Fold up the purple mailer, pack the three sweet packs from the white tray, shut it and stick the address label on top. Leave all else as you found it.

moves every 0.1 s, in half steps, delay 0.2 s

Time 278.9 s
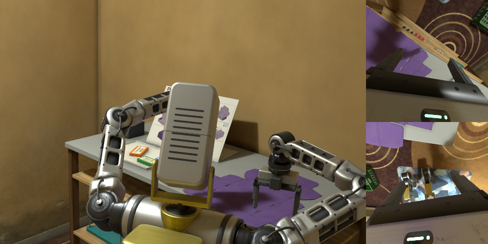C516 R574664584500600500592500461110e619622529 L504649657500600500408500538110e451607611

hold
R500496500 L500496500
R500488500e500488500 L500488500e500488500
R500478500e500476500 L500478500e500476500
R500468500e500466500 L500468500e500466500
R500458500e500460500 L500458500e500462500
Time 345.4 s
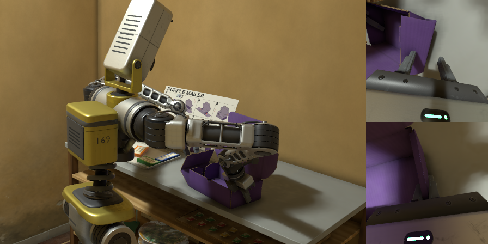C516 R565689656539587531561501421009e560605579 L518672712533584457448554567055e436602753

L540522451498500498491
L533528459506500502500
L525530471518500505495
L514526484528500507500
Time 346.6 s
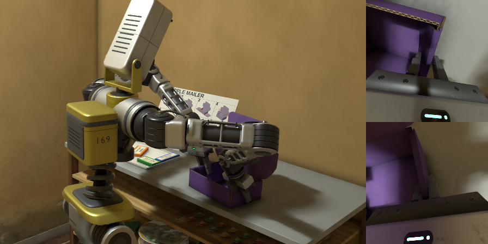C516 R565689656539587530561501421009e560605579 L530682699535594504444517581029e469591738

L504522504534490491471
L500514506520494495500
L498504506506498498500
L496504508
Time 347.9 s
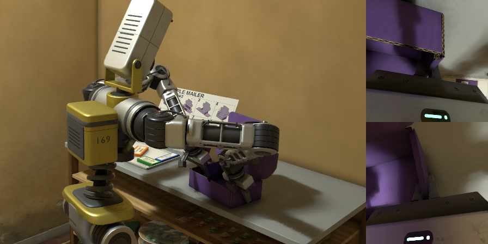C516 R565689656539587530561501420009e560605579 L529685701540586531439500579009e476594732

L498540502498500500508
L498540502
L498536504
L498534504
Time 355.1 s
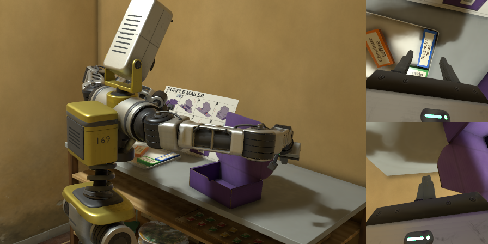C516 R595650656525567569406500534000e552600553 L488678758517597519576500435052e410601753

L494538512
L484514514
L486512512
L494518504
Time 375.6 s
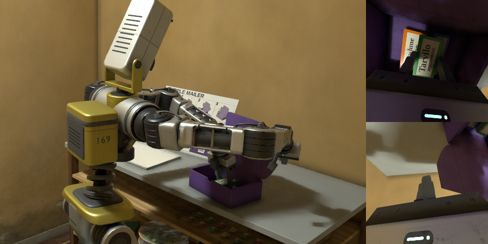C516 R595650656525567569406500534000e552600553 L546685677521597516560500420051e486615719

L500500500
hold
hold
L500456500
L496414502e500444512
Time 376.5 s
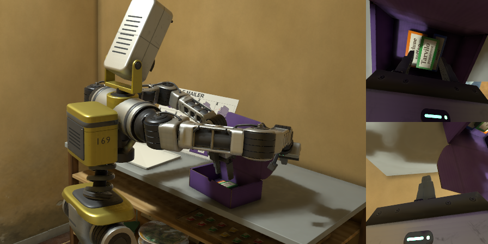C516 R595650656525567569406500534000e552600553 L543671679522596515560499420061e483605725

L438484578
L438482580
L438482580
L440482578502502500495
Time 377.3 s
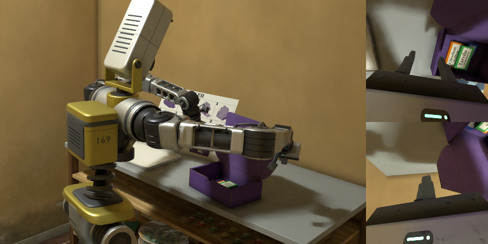C516 R595650656525567570406500534000e552600553 L519660713524596515558498418041e447600750

L563476548515544458500
L571476542517544457481
L571476540517544457500
L567478536515542460500
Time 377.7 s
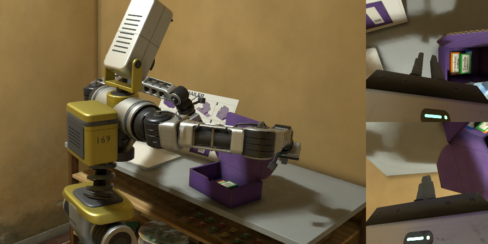C516 R595650656525567569406500534000e552600553 L528654725553584513531495405004e435602753

L541486523509526474500
hold
hold
hold
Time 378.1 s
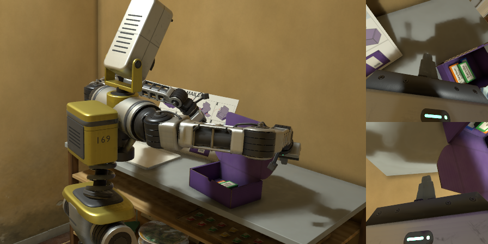C516 R595650656525567569406500534000e552600553 L539650732573568505507500400000e431604754

hold
hold
L502502498
L502502496
hold
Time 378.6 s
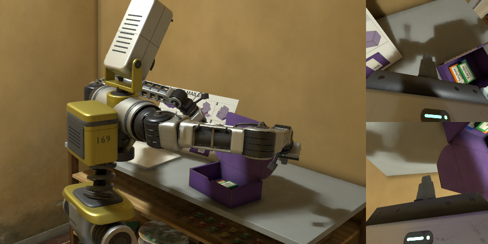C516 R595650656525567569406500534000e552600553 L539651732574568505507499400000e431604754

hold
hold
R474500501500502500500 L493500474
R448500500498502502510 L486500450498500500510e508498500
R440498492500500502508 L476498441498500500508e504496500
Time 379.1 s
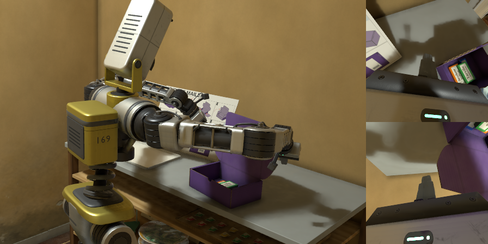C516 R595650656525567569406500535000e551599552 L539651731573568505507499400000e432605754

R440500488500496500525 L472498445500504500525
R446500504500480500500 L486498446498520500500
R470504511500468502512 L499502466498530502526
R490502512500464502500 L508502484498536500500
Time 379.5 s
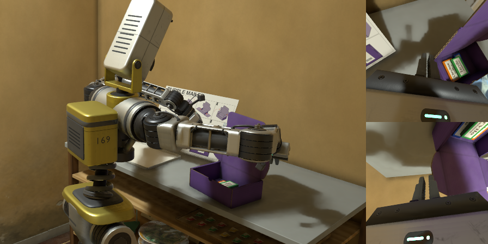C516 R582650654524568569405500533025e549600548 L533650719573568502504499400024e431604754

R500500512500462500511 L510500494498538498511
R504500514502462500500 L512500502498538500500
R506500516502464502512 L516500502500536500512
R506500516500464502500 L518500501500536498500
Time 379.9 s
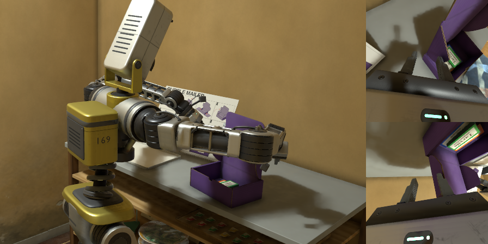C516 R580650656504568573400499506047e551602551 L534651716571568482477498403047e430602754

R503500520502462500511 L520500499500538498511
R503500520502464500500 L520500499500538500500
R503500520502464500500 L520500497498538498500
R493502520506466502500 L516502486494536494500
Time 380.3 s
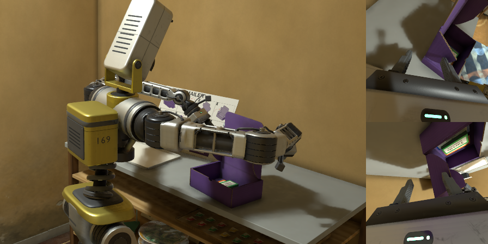C516 R581650660482567572403498477070e555605560 L539651716563568463451498413070e435605753

R483506522510466506500 L515506476490534490500
R477508521514468506500 L515506472490534488500
R477506523516470508497 L515506472488530488497
R477506531520480513500e505522538 L525504467482518485500
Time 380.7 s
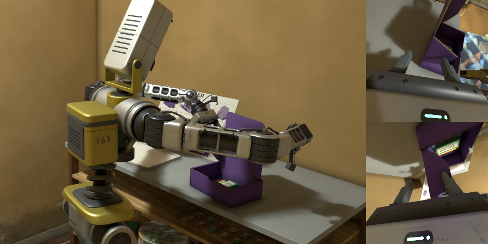C516 R579651664461562568412497452070e558609570 L542651713554562443429497430070e442613751

R475504539522492515493 L531504463478508483493
R483502527514498508500 L523502477486502488500
R494502512504500504483 L508500492496500494483
R494500504 L500498494
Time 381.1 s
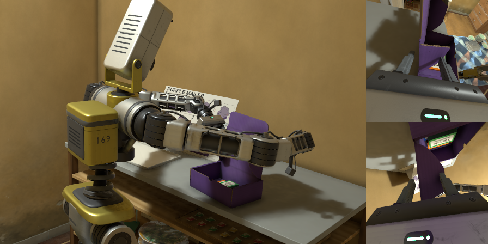C516 R574652671447548570420498440060e559614577 L547652706551548429420497440060e447621748

R488500502500502500487 L498500488500500500490
R490500510 L506500488500500502490
R493502518500500500490 L516500488500500500490
R495502520 L518500491500498500487
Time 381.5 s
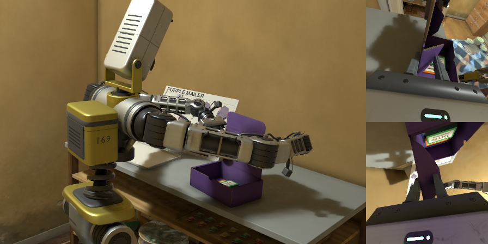C516 R572651672447547571419498441030e559614576 L548652704552547428420498440033e448621748

R498502514 L512502492
R498500508
R500500504500500500497
R500500502
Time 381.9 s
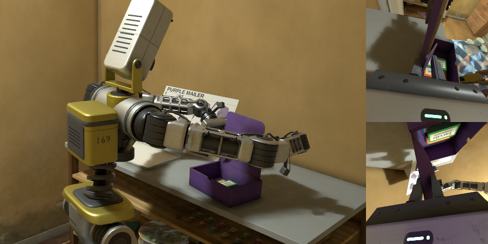C516 R571651675447547571420498441021e559615579 L551652703552547429420498440020e450621747

R500500502500502500491 L502500500500500500490
R500500500500502500491 L502500500500500500490
R500500500500500500497 L500500498500500500496
hold
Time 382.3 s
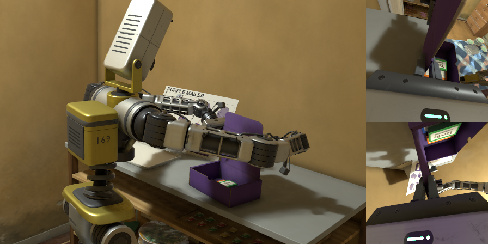C516 R571651676447547571419498441008e559615579 L551652703552547429420498440011e450621747

L500500500
hold
hold
hold
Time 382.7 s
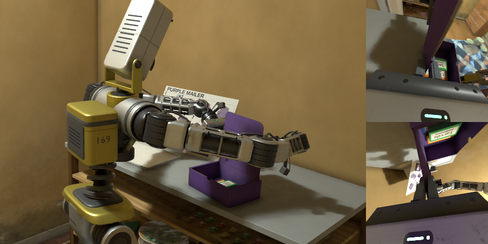C516 R571651675446546570420498440007e559615579 L551652703552547428420498441009e451621747

hold
hold
L500498500
hold
hold
R500500500500504500527
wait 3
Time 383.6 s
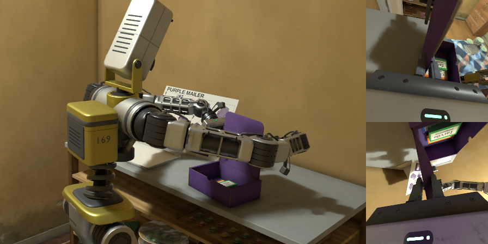C516 R571651675446546571420498440034e559615579 L551652703552547428420498440009e450621747

R512500484500502498513
R531496453
R540478433498504494500
R538454431494508484500
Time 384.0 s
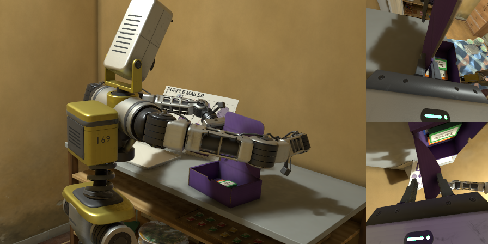C516 R575651671448547571419499441047e559614576 L551652703552547429420498440009e450621747

R526430447491510470488
R511416472485514458500
R500410490481516451478 L500500502
R496408496482518449500e485430472
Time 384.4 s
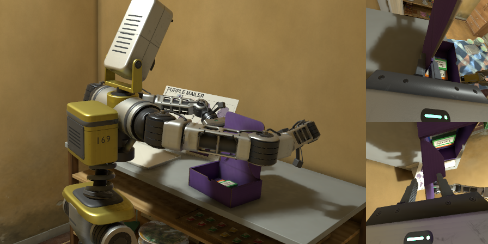C516 R580637659465562571416513448035e556604563 L551652702552547429420498440009e450621747

R496414502482518449491e486432486
R496424512484518447500
R493442530486518448494
R492460550490518448500
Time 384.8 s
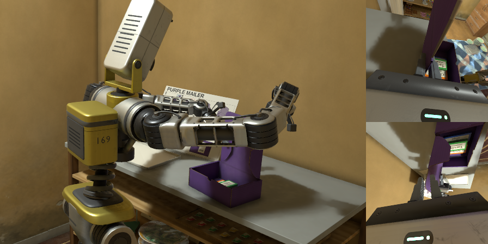C516 R580618660503577563419539456016e553590559 L551652703552547429420498440009e450621747

R492476566494520446500
R490486576496520446500
R488492582498518448490
R483498586498516450500
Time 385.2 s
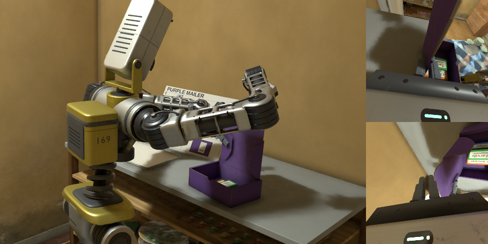C516 R577612674543572555436567463010e554579572 L551652703552547429420498440009e450621747

R473508583499512462500e493472614
R464524575501508480500e489486600
R460534551500504492500
R461540519500500498500
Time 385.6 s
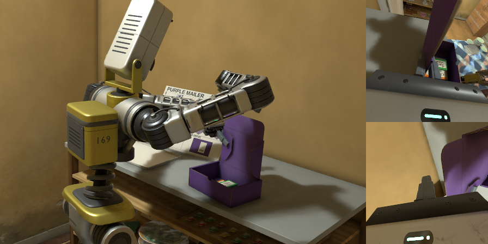C516 R571614692566557549454582467000e553573595 L551652703552547429420498440009e450622747

R460536491
R455528475
R453528469498500502510
R453542469496498506506
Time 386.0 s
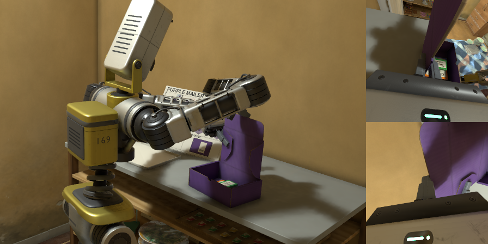C516 R563620692568555549455584468000e553575600 L551652703552547429420498440009e450622747

R465560479487498518519
R488556494477500533500
R504548502471500543538
R514546510469500547500
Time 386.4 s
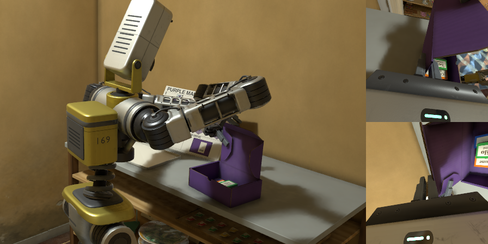C516 R556628687560567544446575461025e554576600 L551652703552547429420498440009e450621747

R512536510475498537500
R506518506487498518500
hold
hold
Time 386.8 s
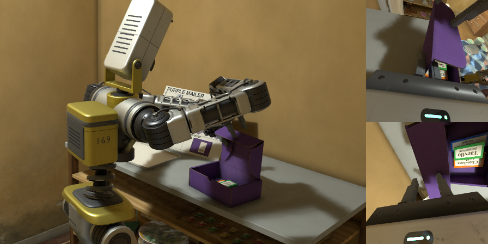C516 R558635688541586531431552450044e554580603 L551652703552547429420498440009e450622747

L500498500500500500525
hold
hold
L500502500
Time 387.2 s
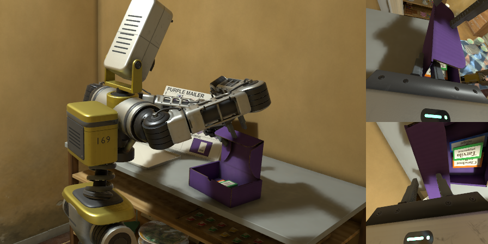C516 R558635688541586531431552450044e554579603 L551651703552547429420498440034e450621747

L496502504500500500511
L479502527e476494509
L458500553502498500505e453492517
L438494564504498500500e435486522
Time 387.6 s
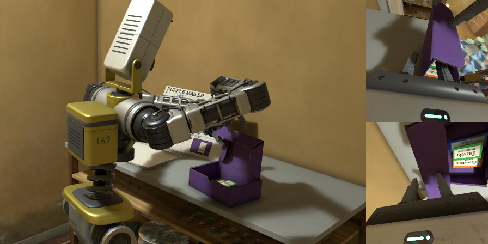C516 R558635688541586531431552450044e554579603 L549652705552547429420498440045e448621748

L426492556508500504505
L421514524520500515500
R502502502 L420544488533500525504
L431562466537500529500
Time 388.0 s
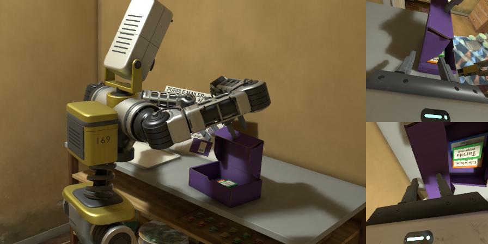C516 R558635688541586530431551450044e554579603 L533652715551555434421499439055e434616753

L449568458533500527500
L481566451524502517500
L512558450512502508500
L515536468
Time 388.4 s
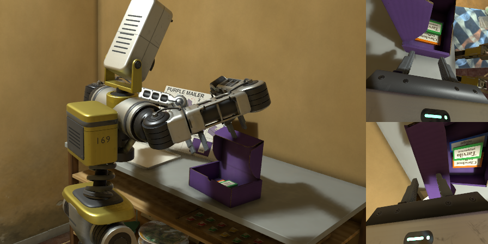C516 R558635688541586531431551450044e554579603 L523666707539577450421500439059e433612753

L506512490
hold
hold
R486518490492498514500 L504510496
R469532479481496525500 L506520492
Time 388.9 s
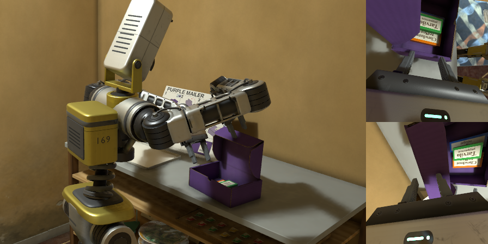C516 R558635688541586531431551450044e554579603 L524671702537579451421500439059e437613752

R463536475481496527500e502508502 L506522494
R463536473483498524500 L504518498500498500500
R463540473485498518500
R465546473490498514500
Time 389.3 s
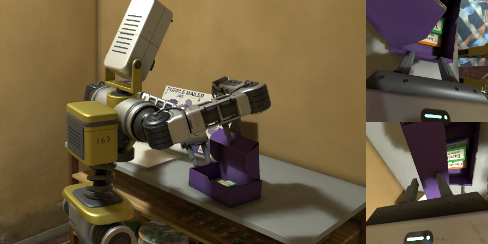C516 R551640684527594521425534443044e555581603 L526673701538578451421500439059e439615752

R469548475494500510500 L500516500
R473550477
R477554481502500500500
R480554483506500492500
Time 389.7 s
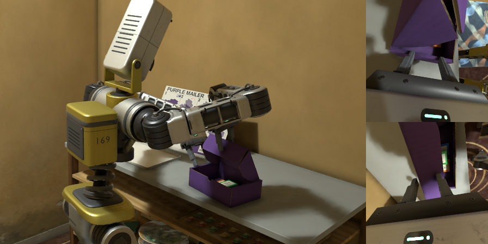C516 R543649678519597514423523441045e556585602 L526673701539578451421501439059e438615752

R484554486513500482500
R490552490519500475500
R494550492523500473500
R494546494523500475500
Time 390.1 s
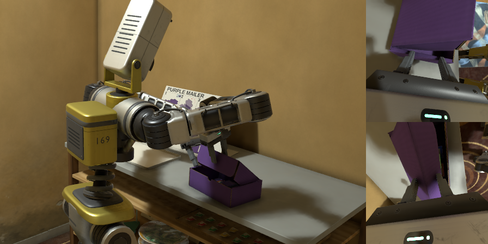C516 R538660674528594521426535443045e557588602 L526673701539578451421500439059e438615752

R498530498512502484500
R502512500504502496500
hold
hold
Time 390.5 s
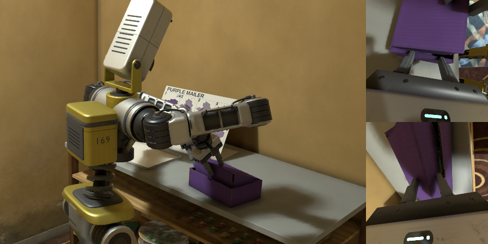C516 R537667673542585532433553449045e557593605 L526673701539578451421500439059e438615752

R500512498490500514519
R496522496481500525529
R494530496483500522500
R492536494490500514500e502512504
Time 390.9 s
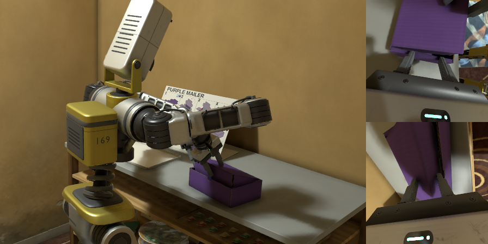C516 R536669672536589528429546446073e558593604 L526673701539578451421500439059e438615752

R494538496e502514506
R498532498
R500520500
hold
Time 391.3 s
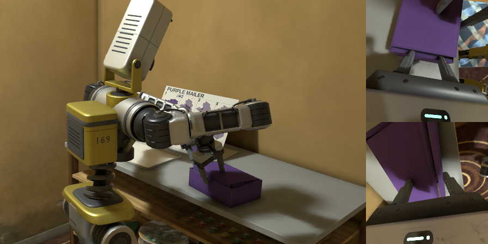C516 R535676671528593522426536444074e558596605 L526673701539578451421500439059e438615752

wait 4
R502502502
hold
hold
R504464502498500502500 L473488523498492504496
R510428504498500504478 L444466548492480506491
R530426509492500510500 L428466560482458507500
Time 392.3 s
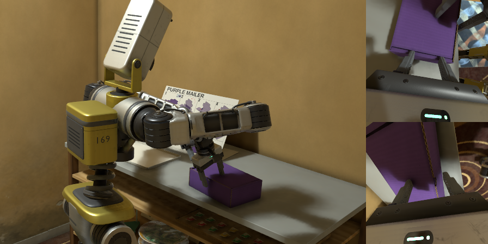C516 R535676671528593522426536443074e558595605 L525673702538578451421500438057e435614753

R554446516485500518460 L420490566474438513496
R571464524483500522474 L420504570472428513500
R577472526481500523466 L420506572474428511495
R575474524481500525500 L420506572478430509500
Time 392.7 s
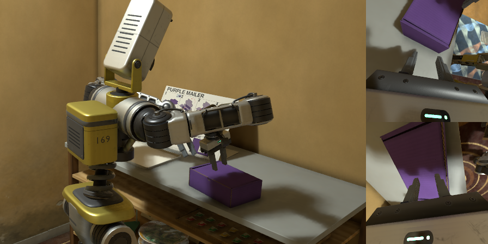C516 R544662674519597515423524441026e558589601 L509668716550574456450483415046e408611752

R571476522483500524500 L422506572484432508496
R544488513490498514500 L422504574488434506500
R514496504 L422502576490436504495e416478449
R502500500 L424504576494440504500e426482448
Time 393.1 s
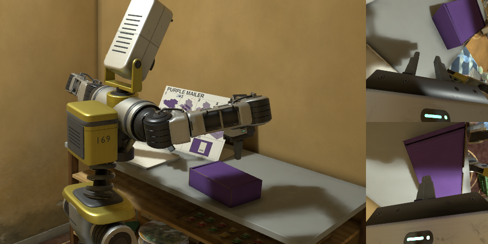C516 R559656679501600502420502440000e557592607 L491669732565572476501468405037e384605743

L426502576496442502496e440486448
L428502578498444500500e446486448
L428502580500448496500e457488453
L427502582500452494500e461492455
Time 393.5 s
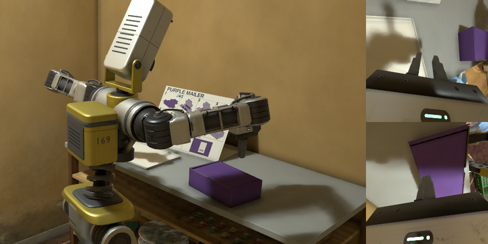C516 R560656679500600501421501439000e557592607 L474670749568573505544464418028e370602731

L427498582502454492500e467498457
L429500582504456490500e469510459
L431500584504458488497
L431498586504462484497
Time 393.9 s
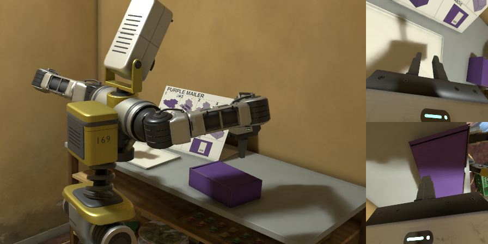C516 R560656679501600501421501439000e557592607 L458670767566569530569461439028e362601721

L431496584505466482500
L433496586507468480500
L435496586507472476500
L435496588505474472500
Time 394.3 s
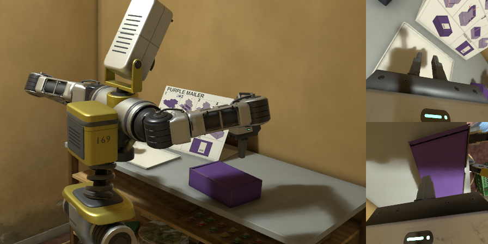C516 R560656679501600501421501439000e557592607 L443669786563559551578453458025e359605716

L435494590505476472500e529466543
L437494590505480468500e533482545
L439492592505484464500e537500547
L441492592503488462500e542520553
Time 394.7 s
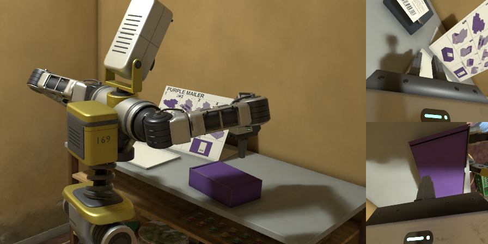C516 R560656679501600501421501439000e557592607 L428668805563544565573438471025e364599724

L447492584501492462500
L468494551501496476500
hold
hold
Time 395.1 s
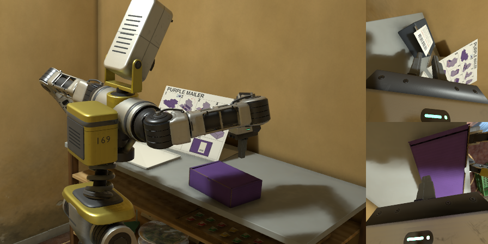C516 R560656679501600501421501439000e557592607 L416667824567525570556421475025e374603735

hold
hold
hold
hold
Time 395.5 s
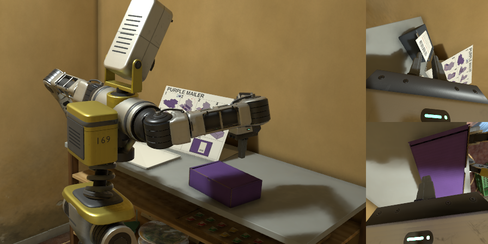C516 R560656679501600501421501439000e557592607 L416667824567524570555420475025e374603735

R498500500
hold
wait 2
L504510504487496468500
L508522510474492435500
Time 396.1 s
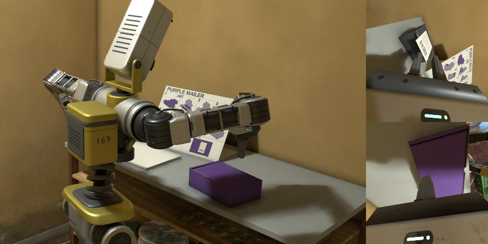C516 R560656679501600501421501439000e557592607 L416667824567524570555420475025e374603735

L510528512470490425500
R500500500 L510524512472490431500e571558540
L515518520481494455500e545554519
L523514527493496480500
